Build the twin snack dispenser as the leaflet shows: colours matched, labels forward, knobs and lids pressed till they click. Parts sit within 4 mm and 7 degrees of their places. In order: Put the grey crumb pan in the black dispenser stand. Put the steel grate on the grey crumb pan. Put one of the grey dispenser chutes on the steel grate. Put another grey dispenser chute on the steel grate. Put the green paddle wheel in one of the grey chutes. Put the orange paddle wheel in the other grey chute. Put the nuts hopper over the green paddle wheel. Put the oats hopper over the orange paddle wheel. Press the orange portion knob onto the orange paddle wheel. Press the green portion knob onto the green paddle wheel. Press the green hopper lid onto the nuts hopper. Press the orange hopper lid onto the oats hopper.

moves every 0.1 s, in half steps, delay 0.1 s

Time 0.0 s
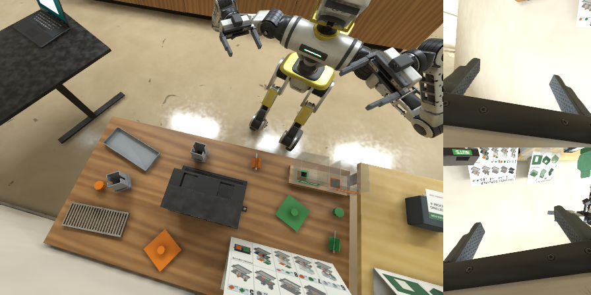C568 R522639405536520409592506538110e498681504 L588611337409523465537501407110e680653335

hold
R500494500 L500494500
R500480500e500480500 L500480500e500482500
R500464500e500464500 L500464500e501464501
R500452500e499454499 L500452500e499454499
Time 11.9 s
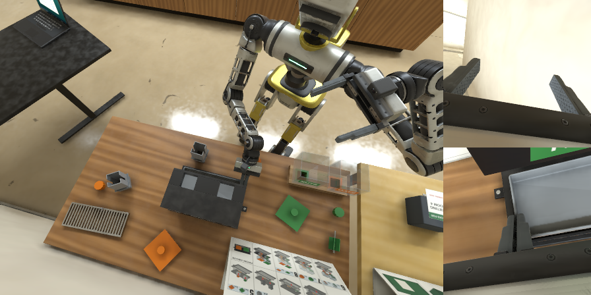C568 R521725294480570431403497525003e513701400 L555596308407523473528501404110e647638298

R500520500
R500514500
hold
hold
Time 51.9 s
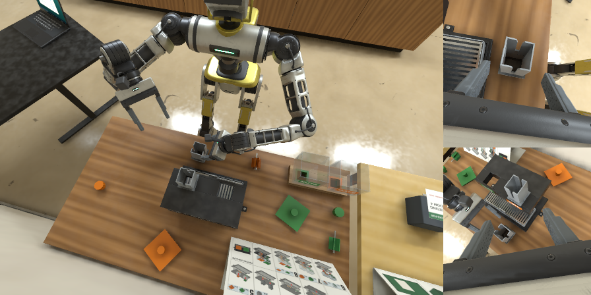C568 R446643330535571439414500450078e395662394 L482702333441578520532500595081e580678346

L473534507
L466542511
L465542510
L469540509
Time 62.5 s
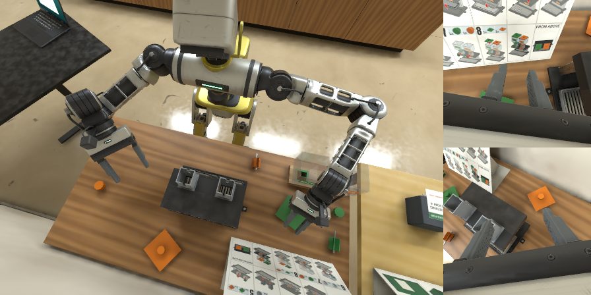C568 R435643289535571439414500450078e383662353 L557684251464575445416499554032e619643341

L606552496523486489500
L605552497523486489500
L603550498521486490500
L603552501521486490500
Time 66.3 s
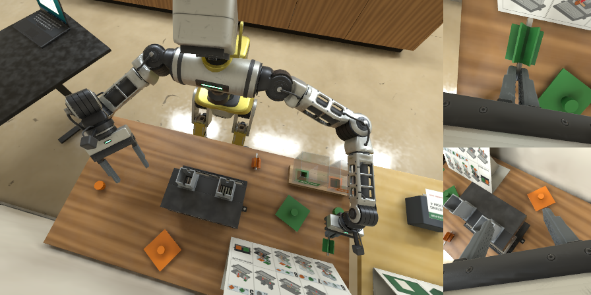C568 R435643289535571439414500450078e383662353 L602718246492595471404501529007e614655333

L398458495486504506500
L400456496486506506500
L400454499486506506500
L400454499486504506500
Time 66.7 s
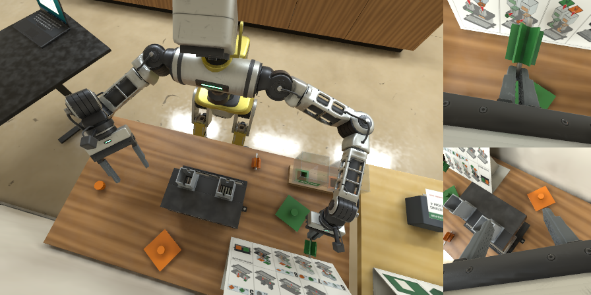C568 R435643289535571439414500450078e383662353 L580709245487592462405500532007e614654332

L401454500484504507500
L400454502484506507500
L401452503484506507500
L401452503484504507500
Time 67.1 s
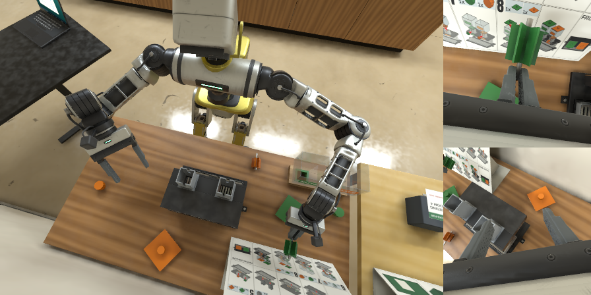C568 R435643289535571439414500450078e383662353 L559699245482586453407500536007e611657329

L400454504484504507500
L400454504484506507500
L400454504482506507500
L401454506482504507500e455518458
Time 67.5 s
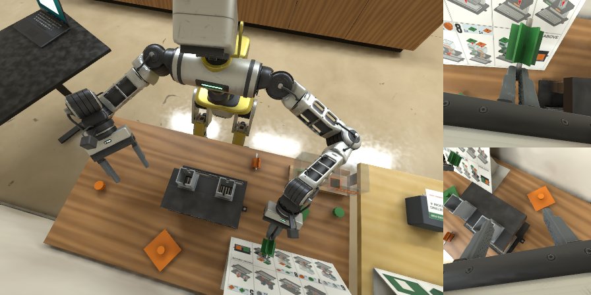C568 R435643289535571439414500450078e383662353 L538689246476579444408499539007e604662322

L414460507486504506500
L432468506489504506500
L460482503
hold
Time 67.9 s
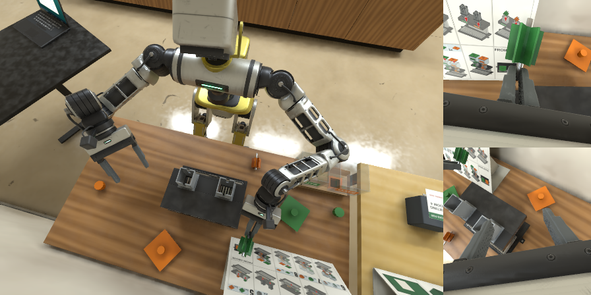C568 R435643289535571439414500450078e383662353 L519680247471572437409500542007e595666314

hold
hold
L500500500499500499500
L500500500 B499500500
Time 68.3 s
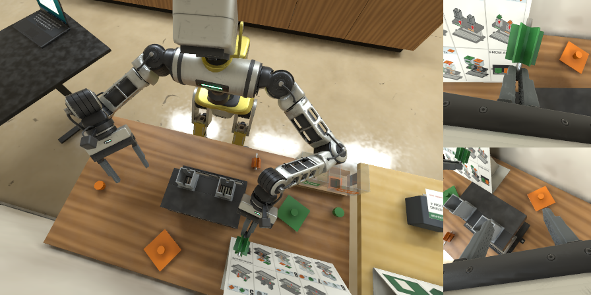C568 R435643289535571439414500450078e383662353 L518679247470571436409500542007e594666313

B493500503
B481500509
B467500516
B455499522
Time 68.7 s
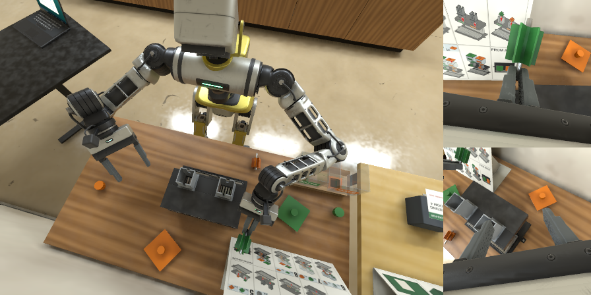C568 R436644291536571439414500449078e385662355 L520680250472571436409500541007e596666317

R503498503 L503498503 B447498527
B440498530
L501498501 B437498531
B436499531
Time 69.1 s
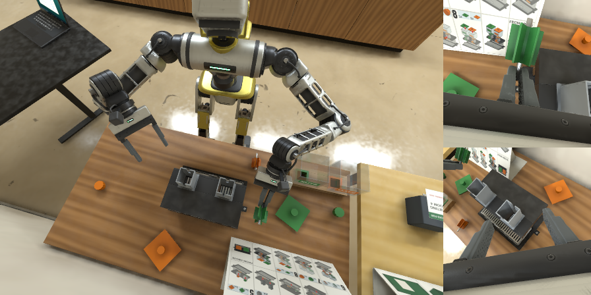C568 R447643305540571442418500443078e393662368 L533680270476571434406500535007e606666346

B439499530
B445498528
B454498524
B464499518
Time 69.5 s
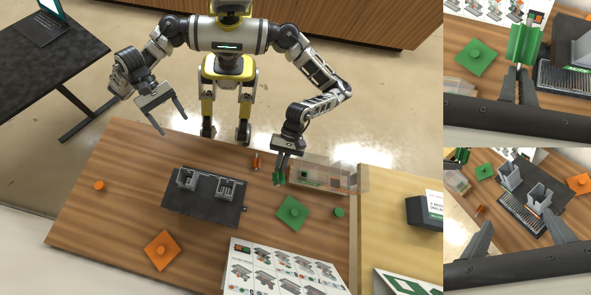C568 R463643330545571446424499435078e401662384 L552679303482571432403500525007e616666381

R497502497 L497502497 B477500512
B490500505
hold
hold
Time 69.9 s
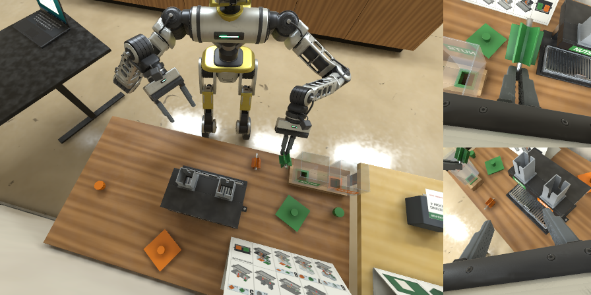C568 R468643340548570447426499432078e404662391 L558679316485571431402500522007e619666397

hold
hold
hold
hold
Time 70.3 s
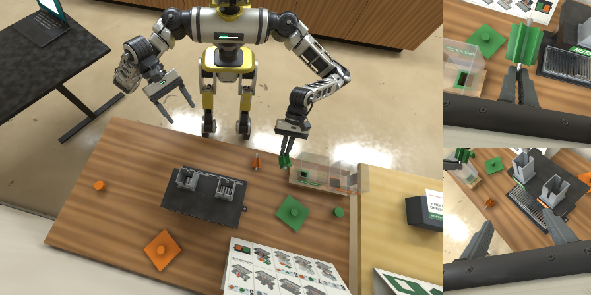C568 R468643339548571447426500433078e404662391 L558680315485571431402500522007e618666396

L476494490507500499500
L449486477514502497500
L426480466520502494500
L416476462523502494500
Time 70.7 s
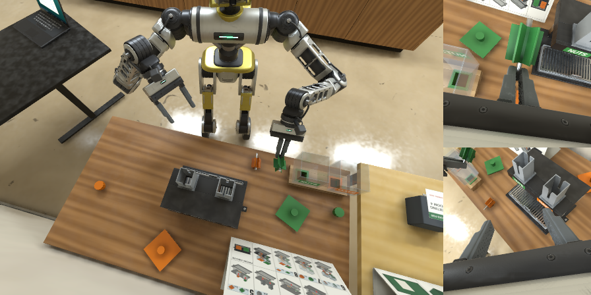C568 R468643339547571448426500433078e404662391 L551678312485576436403500522007e613666390

L408472462525502494500
L407470463525504494500
L407474463525504494500
L408480465525502494500
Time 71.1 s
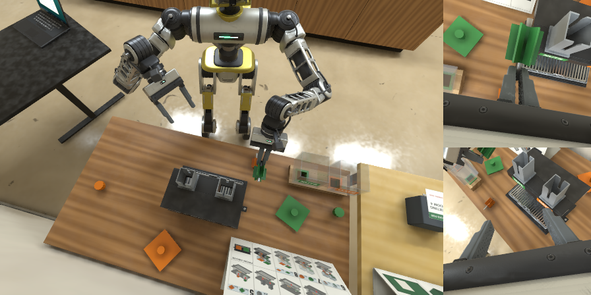C568 R468643339547571447426499433078e404662391 L531672304488587452403500525007e591659372

L409488469524500493500
L415496472524502493500
L426504478520502494500
L436508482517500497500
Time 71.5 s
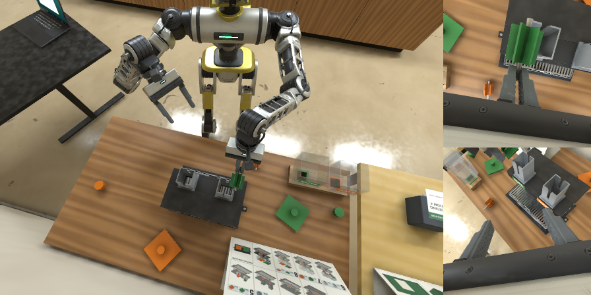C568 R468643339547571447426499433078e404662391 L513670298492595470403500526007e564647364

L456508487511500497500
L480504494
hold
hold
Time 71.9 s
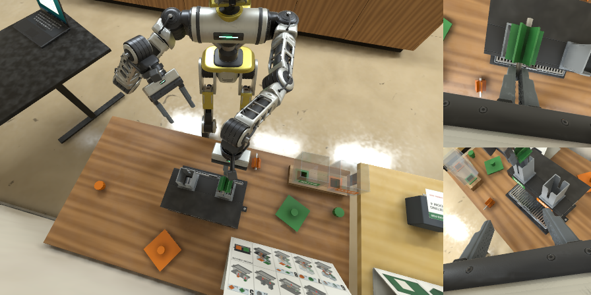C568 R468643339548571447426500433078e404662391 L505671296494597477404501526007e547638366

hold
hold
L500520500
L501542499
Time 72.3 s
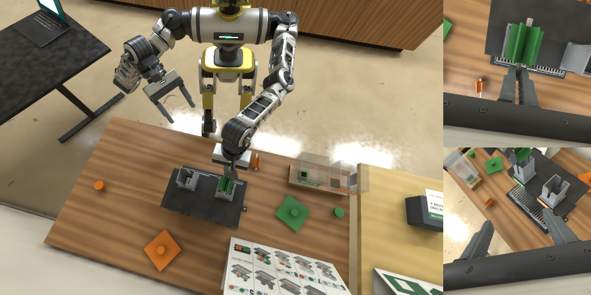C568 R468643339548571448426500433078e404662391 L505671296494597476404500526007e548639366

L501552499
L500550500
L500548500
L501548499
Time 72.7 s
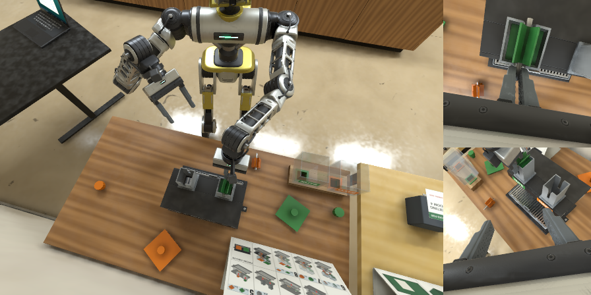C568 R468643339548571448426500433078e404662391 L505682296494597476403500526007e550645365

L500540500
L500530500
hold
L500504500
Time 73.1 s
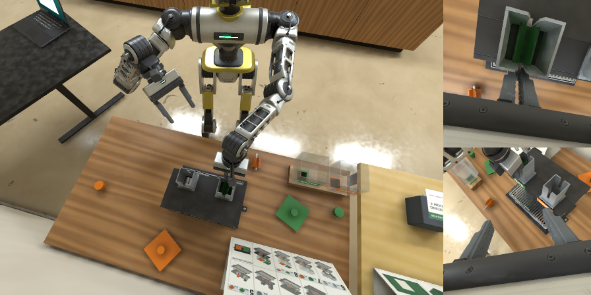C568 R468643339548571448426500433078e404662391 L505690296494597476403500526007e551650366

hold
hold
L500502500500500500517
hold
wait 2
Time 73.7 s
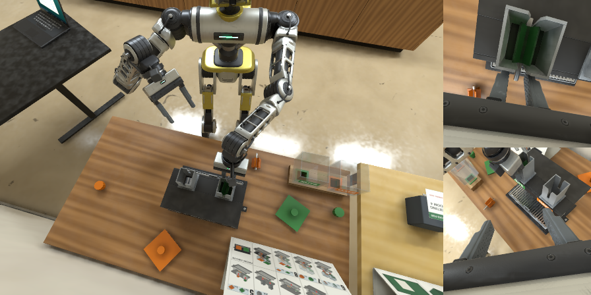C568 R468643339548571448426500433078e404662391 L505690296494597476403500526024e551651366

L500490503
L501474507
L504454510e514476494
L504438513
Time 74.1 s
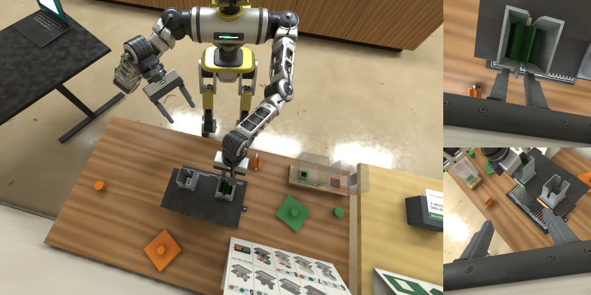C568 R468643339548571448426500433078e404662391 L505688297494597476404500526024e552650366

L504432516
L504438516
L504456510
L501480504
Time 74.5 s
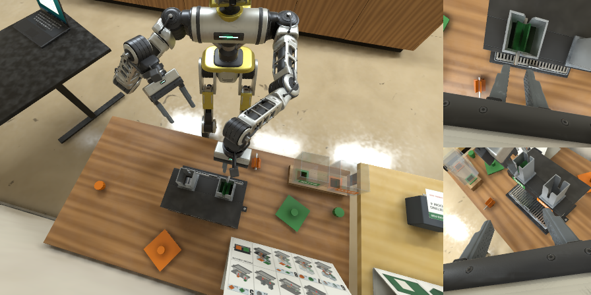C568 R468643339548571448426500433078e404662391 L506674300494597476403500526024e554644365

hold
hold
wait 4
L499500499
hold
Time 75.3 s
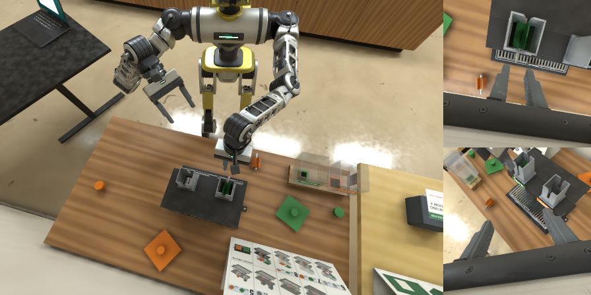C568 R468643339548571448426500433078e404662391 L506672300494597476403500526024e554643365

hold
hold
R480500511500496500500 L514518514496500501500
R459502524500492500500 L527536530492498503500
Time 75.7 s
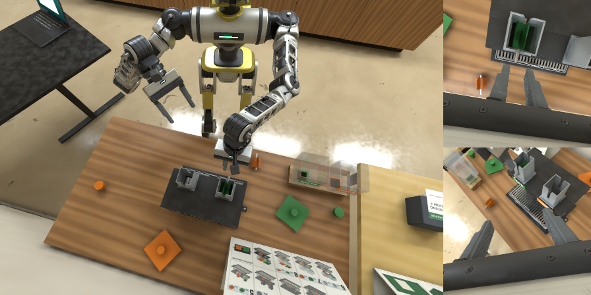C568 R467643339548571448426500432078e404662391 L506672300494597476404500526024e554643365

R439502535500488500500 L541552544486496503500
R427502543500486500500 L545558554483496503504
R421502548500486500500e438494582 L550564561482496504500
R424500548500486500500e441488585 L548564562480496506503
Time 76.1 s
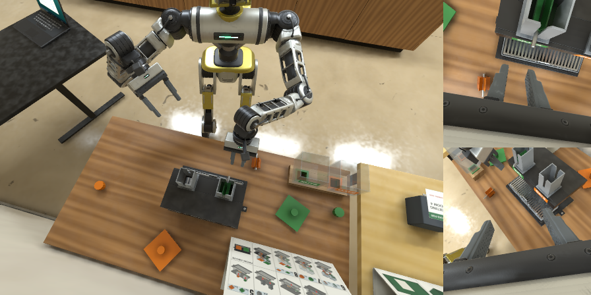C568 R456644346552570451432500427078e396664401 L514681308493594467403501524028e571658367

R435498543500488500500 L548562562480496506500
R452498531500492500500 L550562561482496504500
R475498517501496501500 L550560561482496504500
L548560562482494504500
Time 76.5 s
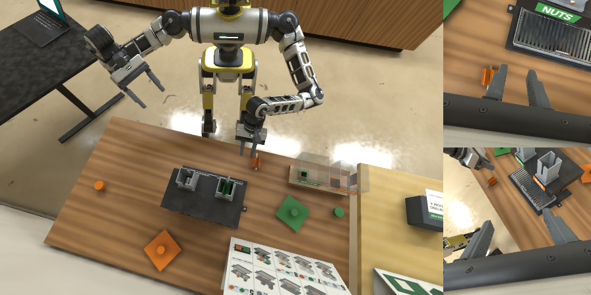C568 R442644355556570455438499421078e386662416 L524695321490588453402500521031e591672377

R499500501 L547558564482494504500
L548558565480494503500e571522573
L548556565480496503500
L548554562483496503500
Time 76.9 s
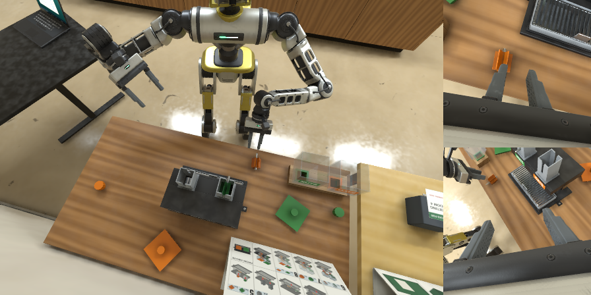C568 R441643356556571456439500421078e386662416 L536709337490578438401500517031e606679392

L541546555486496503500
L531536545487496501500
L517520525
L506508508
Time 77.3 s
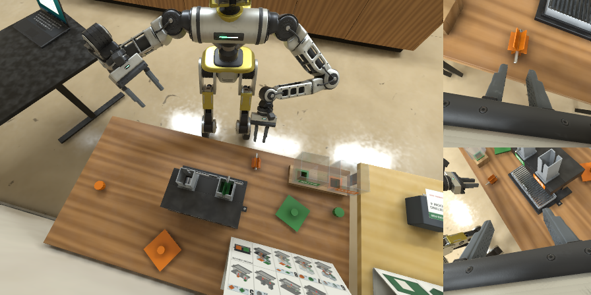C568 R441643356556571456439500421078e386662416 L543717347490572431401500514031e617681407

hold
L500500500
L500502497
L497516483
L494530469499500501500
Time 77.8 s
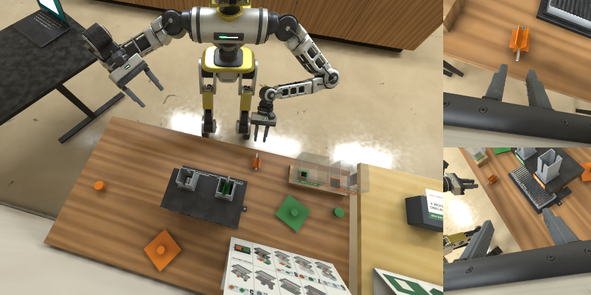C568 R441643356556571456439500421078e386662416 L544718348490571430401500514031e618681408

L493538462
L494542463
L494538463
L496532467
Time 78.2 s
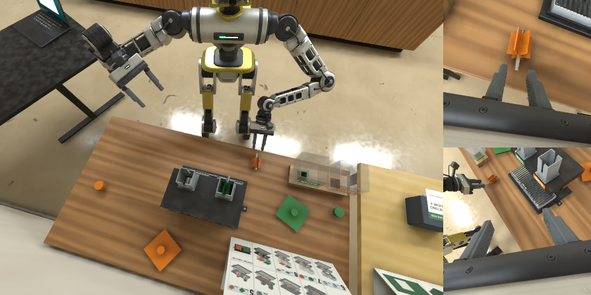C568 R441643356556571456439499421078e386662416 L542727340490571430401500514031e615684407

L496524476
L497518483
L499510490
hold
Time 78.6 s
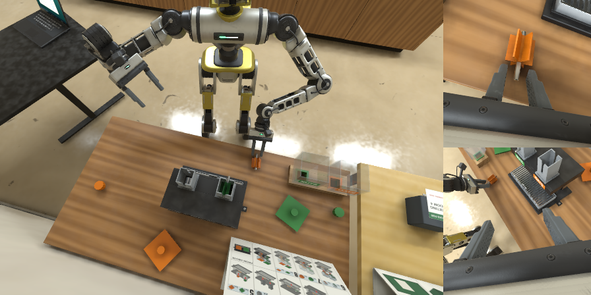C568 R441643356556571456439499421078e386662416 L542731335490571430401500514031e612686405

hold
L501500501500500500469
hold
L500500500
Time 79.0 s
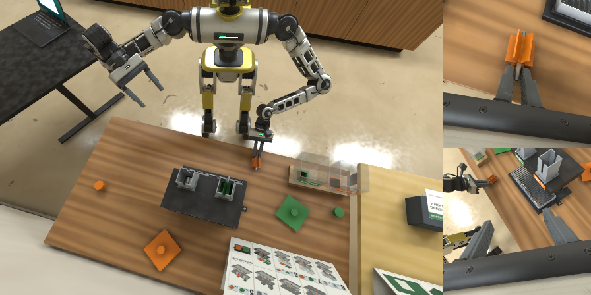C568 R441643356556571456439499421078e386662416 L542732334490571430401500514007e612686405

hold
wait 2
L497472500e503486489
L493444499
L477426492
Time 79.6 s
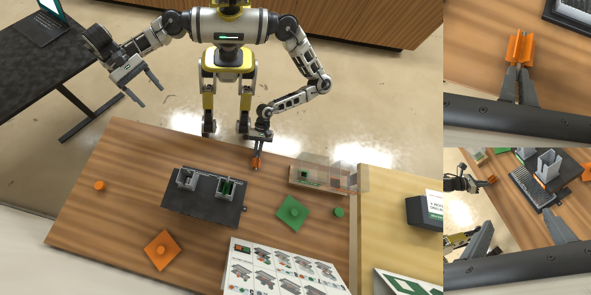C568 R441643356556571456439500421078e386662416 L542731335490571430401500514006e612685404

L458420483500502500500
L439418476500504500500
L429420472500504500500
L424422472497504500500e432488432
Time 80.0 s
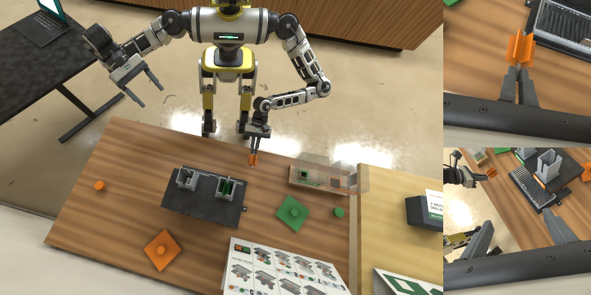C568 R441643356556571456439499421078e386662416 L533713331489571430401500516006e606683396

L421422472496504501500e428480434
L424420472497504503500
L426416472497504503500
L428416473496504501500
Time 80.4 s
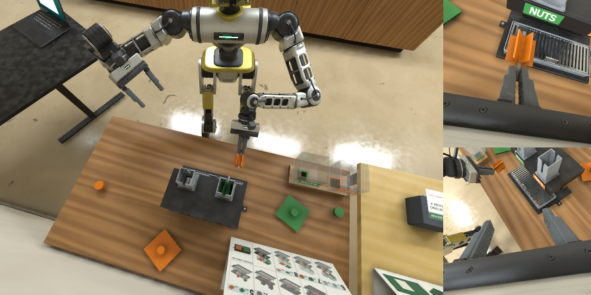C568 R441643356555571456439499421078e386662416 L517696325486570429402499518006e591680382

L426418475496504501500
L426418472496504501500
L424424469
L418436463500502500500
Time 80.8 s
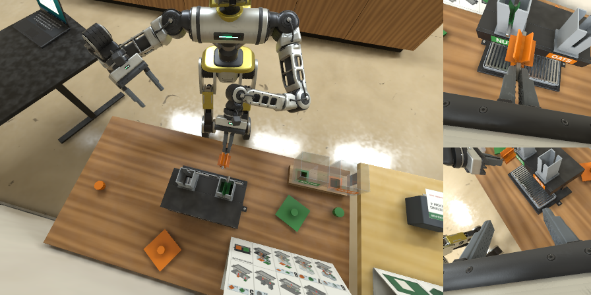C568 R441643356555571456439499421078e386662416 L503681320484568428402499521006e574672372

L412448461501504499500e412442478
L407470458504506499500e411446487
L405490456504506499500e409454497
L415510461
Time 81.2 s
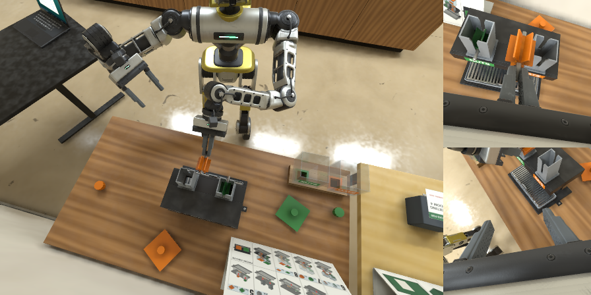C568 R441643356555571456439499421078e386662416 L483668311483569430403500523006e555660367

L433518468500502500500
L465514482
L489506494
hold
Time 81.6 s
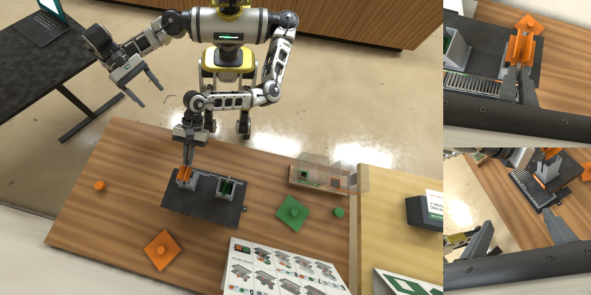C568 R441644356556571456439500421078e386662416 L469670305483571432403500525006e541655369

L501502499500502500500
hold
hold
L501500501500498500500
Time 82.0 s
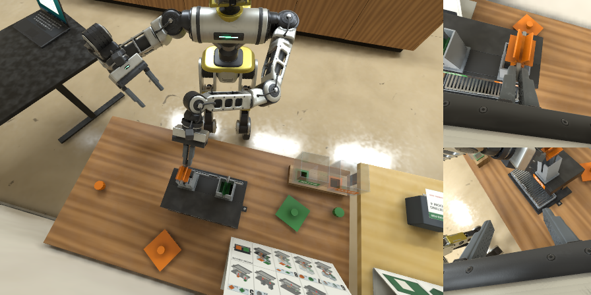C568 R441643356556571456439499421078e386662416 L469670305482571432403500526006e541655369

L501504501
L500522503
L500540500
L501550499
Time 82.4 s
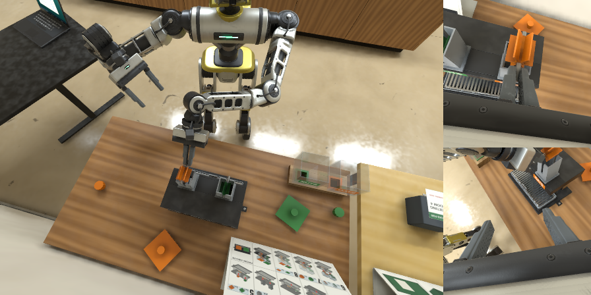C568 R441643356556571456439500421078e386662416 L469672305482571431403500525006e542657369

L501550499
L500550500
L500546500
L500540500
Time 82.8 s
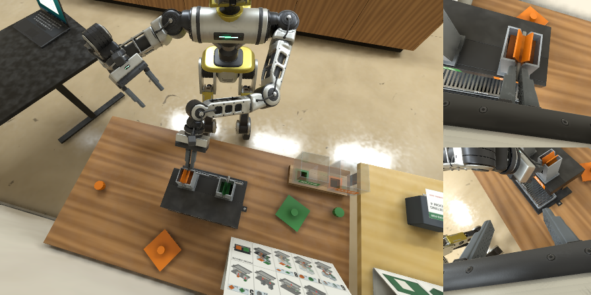C568 R441643356556571456439500421078e386662416 L469681305482571431403500525006e543662370

L500530500
L501516501
hold
L500502500
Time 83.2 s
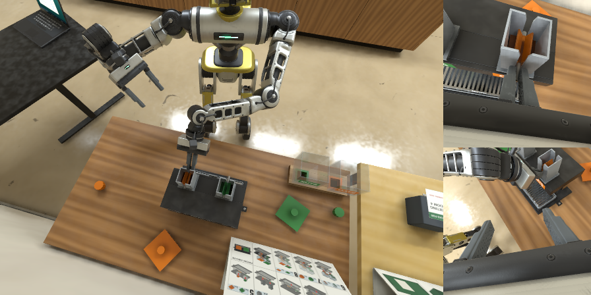C568 R441643356556571456439500421078e386662416 L469689305482570431403500525006e543666371

hold
L500502500501500499517
hold
hold
hold
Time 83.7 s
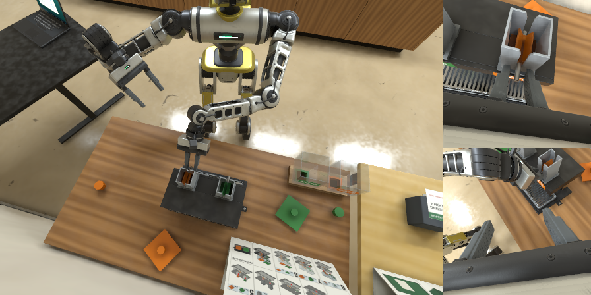C568 R441643356556571456439499421078e386662416 L469689305483571431403501525023e543666371

L499496501
L503486511
L507474524
L511460537e520492491
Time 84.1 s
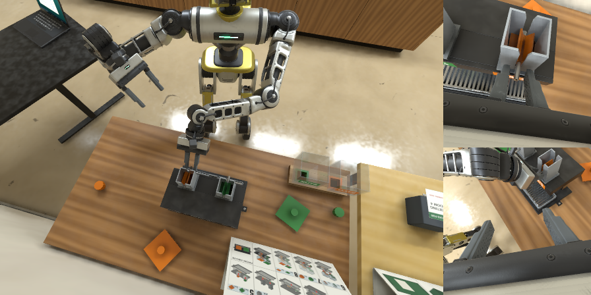C568 R441643356556571456439500421078e386662416 L469689305483571432403501525023e543666371

L511452545e520488491
L511452545e516488493
L510460541
L507478524
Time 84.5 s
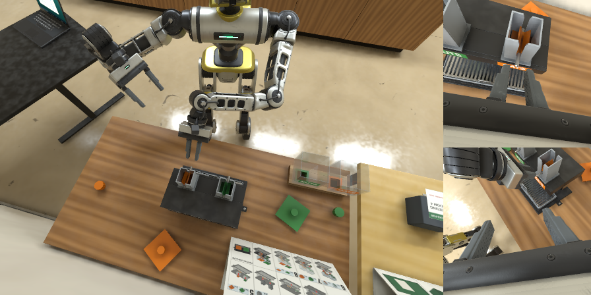C568 R441643356556571456439500421078e386662416 L471680313482571431403500525023e547664370

L503492506
hold
hold
L525504494507510490500
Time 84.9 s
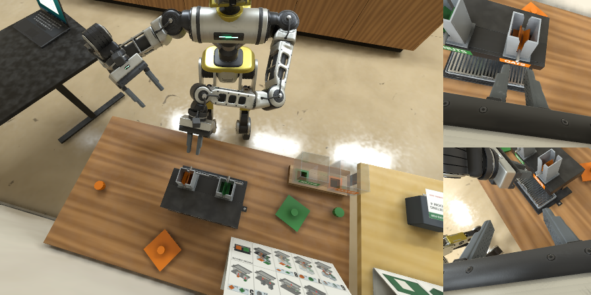C568 R441643356556571456439500421078e386662416 L472676317483571432403500525023e548663369

L557510489516520476500
R501500499 L583512481521526465500
L595514481525530458503
L602512480525534455500
